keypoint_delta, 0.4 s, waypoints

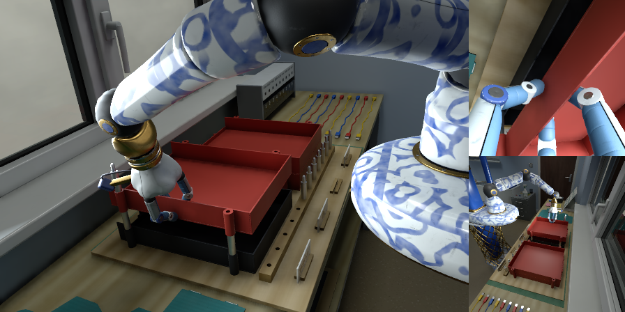R -150 399 620, 14 93 33, 38 -36 85, 0, tips 0 -12 145, 6 3 145, -5 2 145. Base. Camera 519, -4 42 90, 100 8 0

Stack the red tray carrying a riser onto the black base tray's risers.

R500499499493506484509490520t500493503i511507502m489507501 B500500500
